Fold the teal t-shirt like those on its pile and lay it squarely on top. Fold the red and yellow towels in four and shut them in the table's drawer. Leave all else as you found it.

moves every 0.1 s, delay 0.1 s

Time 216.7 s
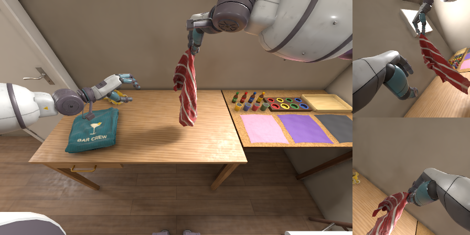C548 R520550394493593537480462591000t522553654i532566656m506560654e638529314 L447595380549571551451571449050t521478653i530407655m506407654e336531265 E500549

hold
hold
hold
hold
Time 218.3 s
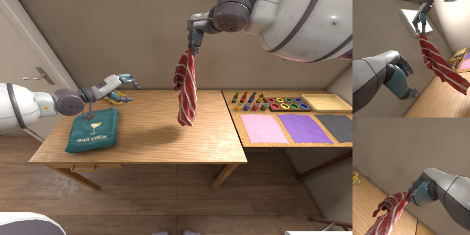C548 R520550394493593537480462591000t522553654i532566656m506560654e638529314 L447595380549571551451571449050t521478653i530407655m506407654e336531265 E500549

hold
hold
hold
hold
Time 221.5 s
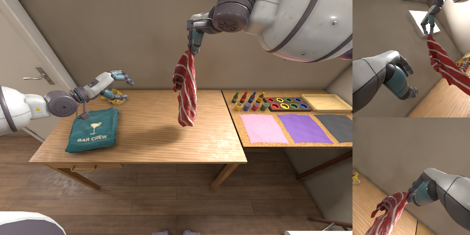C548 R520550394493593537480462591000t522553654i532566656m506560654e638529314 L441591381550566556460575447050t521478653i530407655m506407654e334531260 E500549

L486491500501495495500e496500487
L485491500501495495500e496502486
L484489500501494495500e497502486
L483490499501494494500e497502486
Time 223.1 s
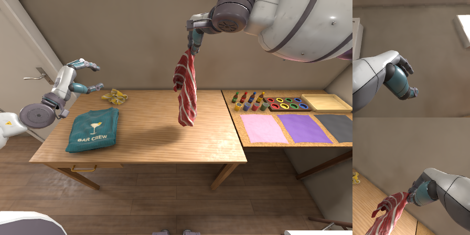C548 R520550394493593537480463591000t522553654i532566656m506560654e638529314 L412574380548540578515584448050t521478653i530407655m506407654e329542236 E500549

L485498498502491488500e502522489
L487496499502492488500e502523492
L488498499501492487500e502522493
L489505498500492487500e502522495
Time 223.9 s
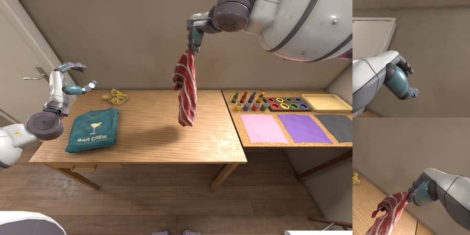C548 R520550394493593537480462591000t522553654i532566656m506560654e637529314 L403573379540522589554572457050t521478653i530407655m506407654e331560229 E500549

L503504502499494487500e506525506
L505509502498495487500e507526508
L508508504498495487500e507525511
L511510505497496488500e508524513
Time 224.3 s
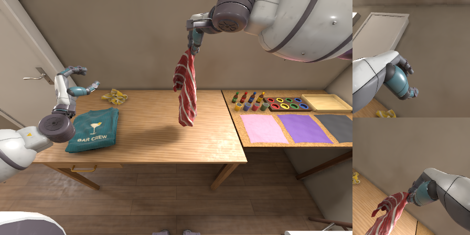C548 R520550394493593537480462590000t522553654i532566656m506560654e638529314 L404576380537517592570560461050t521478653i530407655m506407654e333570232 E500549

L514509505497496488500e509523516
L517509505496497488500e509522516
L519510505496498488500e509520518
R500500500500500501500 L521509506495499489500e509518519
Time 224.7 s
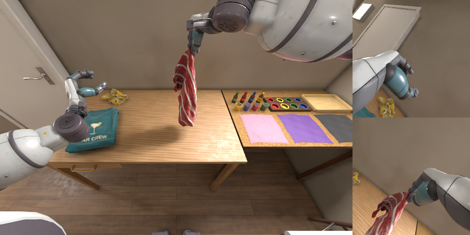C548 R520550394493593537480463591000t522553654i532566656m506560654e637529314 L410580383535515593581544462050t521478653i530407655m506407654e337580238 E500549

L524510506495499490500e510517522
L526508506495499490500e510515524
L528507505495500491500e511513525
L530508504494501492500e511511525
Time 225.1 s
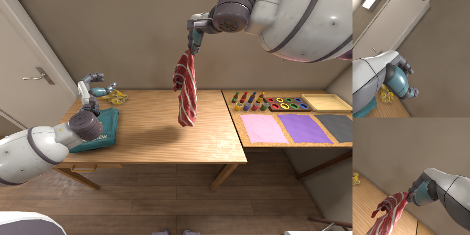C548 R520550394492593537480462591000t522553654i532566656m506560654e638529314 L418583385535515592587531462050t521478653i530407655m506407654e341587247 E500549

L531507504494501493500e511509526
L532506504494502493500e511507528
L533506503494502494500e511506528
L534505502494502495500e511505528
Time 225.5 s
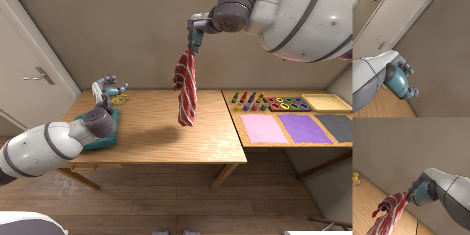C548 R520550394492593537480462591000t522553654i532566656m506560654e638529314 L431586387539518590589518458050t521478653i530407655m506407654e346592258 E500549

L534501501494503496500e512502527
L533504499494503497500e511500527
L533504498494503497500e511499527
L532503498494504498500e511497527
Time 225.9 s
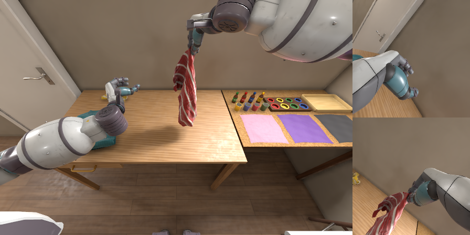C548 R520550394492593537480463591000t522553654i532566656m506560654e638529314 L447588387543523587588508454050t521478653i530407655m506407654e351593269 E500549

L532501498494504498500e511496526
L530503497494504499500e511495525
L529501496495504500500e511494524
L527501495495503501500e510493523
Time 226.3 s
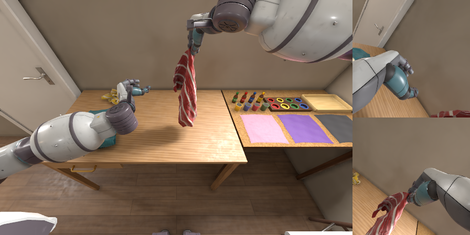C548 R520550394492593537480462591000t522553654i532566656m506560654e638530314 L460589385548529583586502449050t521478653i530407655m506407654e355592280 E500549

L525502494495503501500e510492522
L524501495495504501500e509491521
R500500500 L522502495496504502500e509492520
L521501494496503502500e509492519
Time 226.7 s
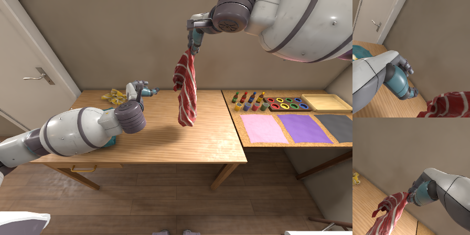C548 R520550394492593537480463591000t522553654i532566656m506560654e638529314 L470590383552535578584499445050t521478653i530407655m506407654e360589289 E500549

L518500494496503502500e509491517
L517500494496503502500e508490516
L515503494497502502500e508491515
L514501495497502502500e507491514
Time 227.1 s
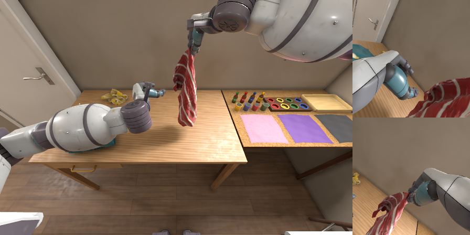C548 R520550394492593537480463591000t522553654i532566656m506560654e638529314 L478591380553540575582499442050t521478653i530407655m506407654e363586296 E500549

L512500496497502502500e506492512
L511501495497502502500e506493510
L509501496498502502500e505494509
L507500496499501502500e504493508
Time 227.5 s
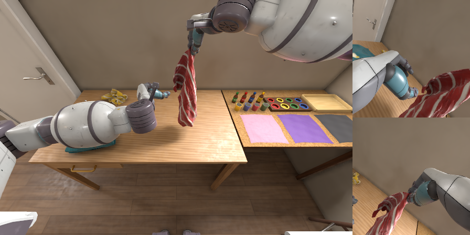C548 R520550394492593537480463591000t522553654i532566656m506560654e638530314 L483592379554544572580499440050t521478653i530407655m506407654e366583301 E500549

L506502496499501502500e503495507
L505499498499501501500e503495506
L504500498499501501500e502497504
L503501499499501501500e502498503
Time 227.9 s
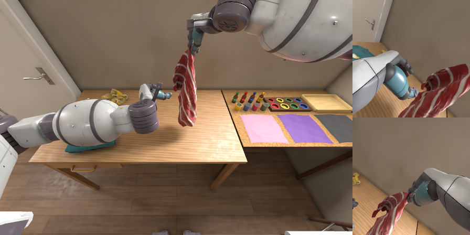C548 R520550394492593537480462591000t522553654i532566656m506560654e638529314 L485592377554546571580500439050t521478653i530407655m506407654e367581304 E500549

L502500499
hold
hold
hold
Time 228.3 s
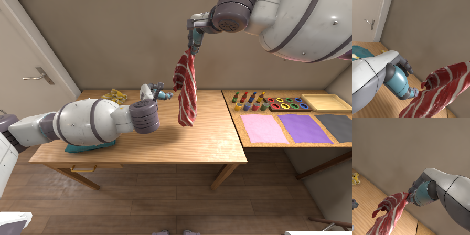C548 R520550394492593537480462591000t522553654i532566656m506560654e638529314 L486592377554547570579500439050t521478653i530407655m506407654e368580305 E500549

hold
hold
L499500500
hold
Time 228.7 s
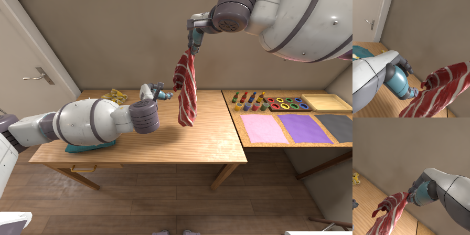C548 R520550394492593537480462591000t522553654i532566656m506560654e638529314 L486592377554547570579500439050t521478653i530407655m506407654e368580305 E500549

hold
hold
L505502502t500496500i500504500m500503500
L509503504500499500500i500503500m500501500e512514504
L513505505500498500500t501488498i500508498m500504499e518522505
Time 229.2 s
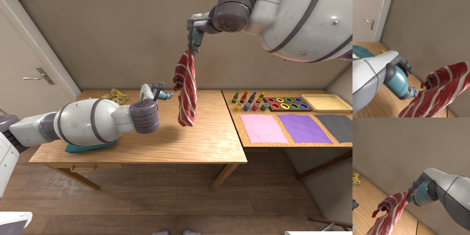C548 R520550394492593537480462591000t522553654i532566656m506560654e638529314 L486592377554547570579500439049t521477653i530408655m506408654e368581305 E500549

L514506507500498500500t500499500i500501500m500502500e519520506
L515505509500498500500t500496500i500504500
L514505510500498500500t500491499i500507499m500504500
L513506511500498500500t499502500i500499500m500500501e519516507
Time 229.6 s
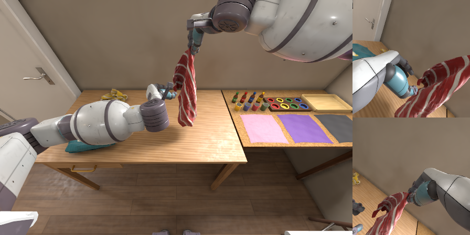C548 R520550394492593537480462591000t522553654i532566656m506560654e638529314 L492595381552547571581500441038t522470653i530413654m506411654e376588308 E500549

L512507512500498500500t499505501e519522502
L510507513i500494501m500498500e517519502
L508506514501498500500e512509504
L506507515
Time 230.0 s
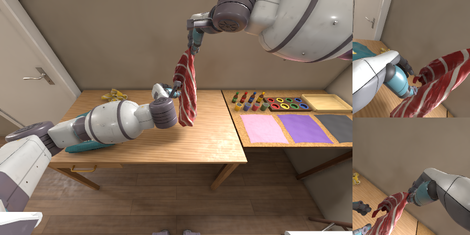C548 R520550394492593537480462591000t522553654i532566656m506560654e638529314 L497597386550547572582500443041t521473653i530411654m506411654e383595310 E500549

L504506516
L503505516500499500500
L502505515
L501504513e503498503
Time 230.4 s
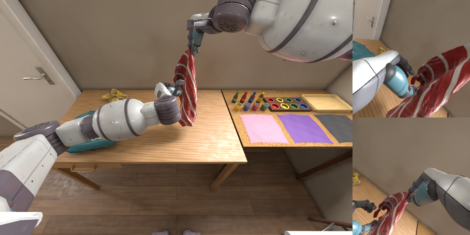C548 R520550394492593537480462591000t522553654i532566656m506560654e638529314 L498600393549547573583500444041t521473653i530411655m506411654e387596312 E500549

L500503511e501497502
L499502507e500498502
hold
hold
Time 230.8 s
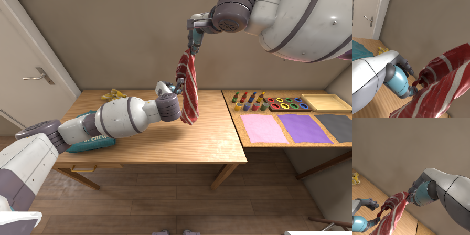C548 R520550394492593537480462591000t522553654i532566656m506560654e638529314 L498601396549547573583500445041t521473653i530411655m506411654e387596313 E500549

hold
hold
hold
hold
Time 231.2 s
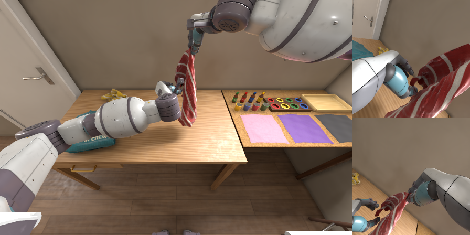C548 R520550394492593537480462591000t522553654i532566656m506560654e638529314 L498601396549547573583500445041t521473653i530411655m506411654e387596313 E500549

hold
hold
hold
hold
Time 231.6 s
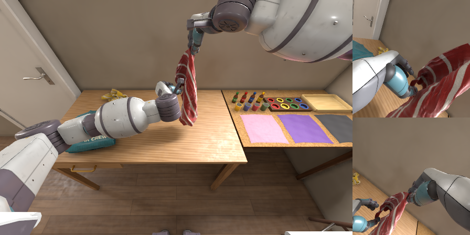C548 R520550394492593537480462591000t522553654i532566656m506560654e638529314 L498601396549547573583500445041t521473653i530411655m506411654e387596313 E500549

hold
hold
hold
hold
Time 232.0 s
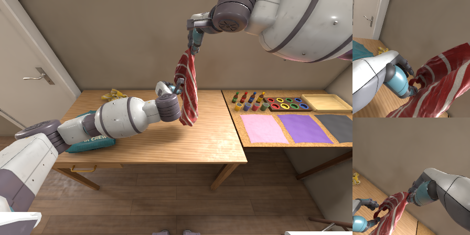C548 R520550394492593537480462591000t522553654i532566656m506560654e638529314 L498601396549547573583500445041t521473653i530411655m506411654e387596313 E500549

hold
hold
hold
hold
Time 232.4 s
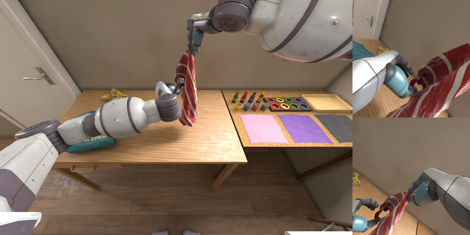C548 R520550394492593537480462591000t522553654i532566656m506560654e638529314 L498601396549547573583500445041t521473653i530411655m506411654e387596313 E500549

hold
hold
hold
hold
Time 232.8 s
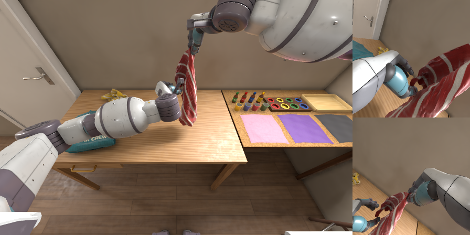C548 R520550394492593537480462591000t522553654i532566656m506560654e638529314 L498601396549547573583500445041t521473653i530411655m506411654e387596313 E500549

hold
hold
hold
hold
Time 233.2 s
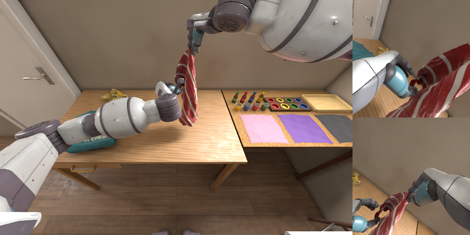C548 R520550394492593537480462591000t522553654i532566656m506560654e638529314 L498601396549547573583500445041t521473653i530411655m506411654e387596313 E500549

hold
hold
hold
hold
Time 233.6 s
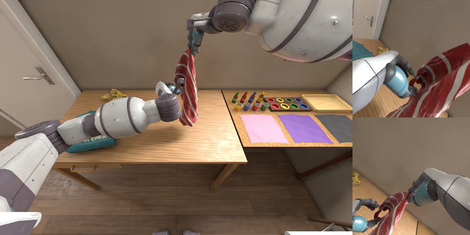C548 R520550394492593537480462591000t522553654i532566656m506560654e638529314 L498601396549547573583500445041t521473653i530411655m506411654e387596313 E500549

hold
hold
hold
hold
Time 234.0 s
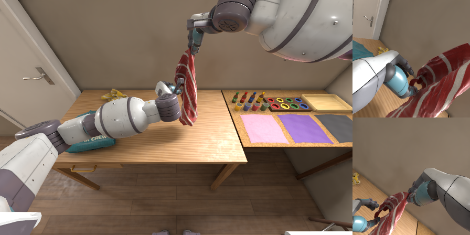C548 R520550394492593537480462591000t522553654i532566656m506560654e638529314 L498601396549547573583500445041t521473653i530411655m506411654e387596313 E500549

hold
hold
hold
hold
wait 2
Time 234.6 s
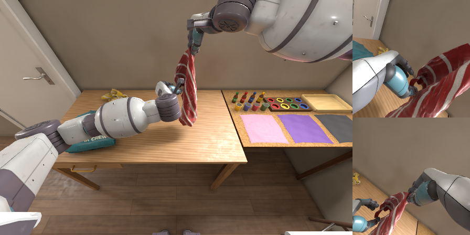C548 R520550394492593537480462591000t522553654i532566656m506560654e638529314 L498601396549547573583500445041t521473653i530411655m506411654e387596313 E500549

hold
hold
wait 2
L501500501t501496500i500502500m500501500
L502500502t501493500i500505500m500504500
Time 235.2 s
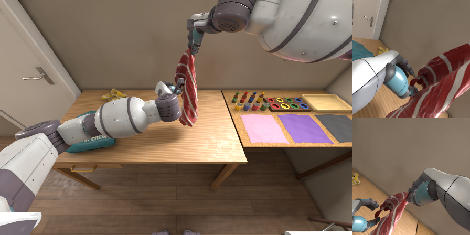C548 R520550394492593537480462591000t522553654i532566656m506560654e638529314 L498601396549547573583500445041t521473653i530411655m506411654e387596313 E500549

L504500504
L504500504t500495500i500505500m500504500
L504500504t500496500i500505500m500504500
L503501503t500496500i500505500m500504500
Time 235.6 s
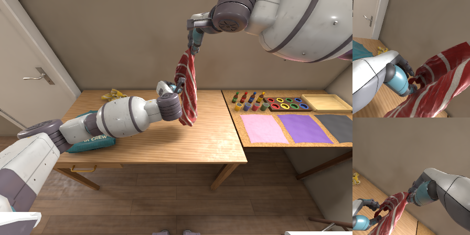C548 R520550394492593537480462591000t522553654i532566656m506560654e638529314 L499601397549547573583500444031t522467653i530416655m506414654e389596314 E500549

L501500502t500496500i500505500m500504500
L500500501t500496500i500505500m500504500
Lt499496500i500505500m500504500
Lt499496500i500505500m500504500
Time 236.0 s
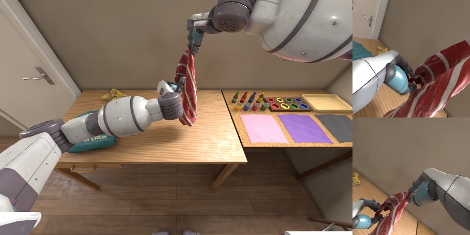C548 R520550394492593537480462591000t522553654i532566656m506560654e638529314 L500601398549547573583500444020t522461653i530422655m506420654e390596314 E500549

Lt500495500i500505500m500504500
Lt500495500i500505500m500504500
Lt500495500i500506500m500504500
Lt500495500i500506500m500504500
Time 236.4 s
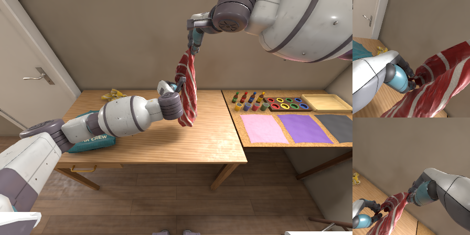C548 R520550394492593537480462591000t522553654i532566656m506560654e638529314 L500601398549547573583500444009t522456653i530429655m506425654e390596314 E500549

Lt500495500i500506500m500505500
Lt500495499i500506499m500505500
Lt500494499i500507499m500505500
Lt500493499m500505500
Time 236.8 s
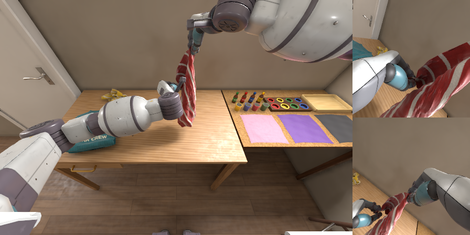C548 R520550394492593537480462591000t522553654i532566656m506560654e638529314 L500601398549547573583500444000t521452654i530434655m506430654e390596314 E500549

Lt500498499i500503499m500505500
Lm500505500
Lm500505500
Lt501485496i499511496m500502498
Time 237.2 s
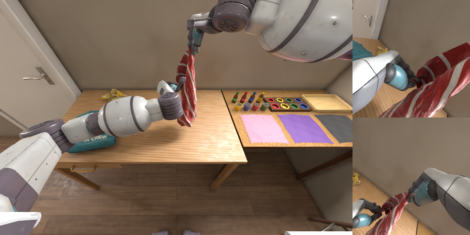C548 R520550394492593537480462591000t522553654i532566656m506560654e638529314 L500601398549547573583500445000t521453654i530434656m506436655e390596314 E500549

Lt503474491i499518493m500504496
Lt504465486i498524490m501507495
hold
hold
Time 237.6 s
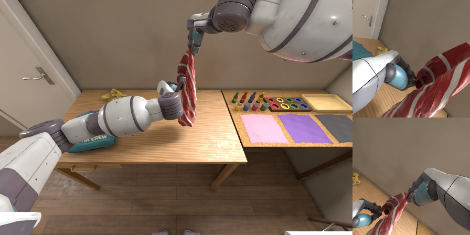C548 R520550394492593537480462591000t522553654i532566656m506560654e638529314 L500601398549547573583500445000t520450653i532436655m506437653e390596314 E500549

hold
hold
hold
hold
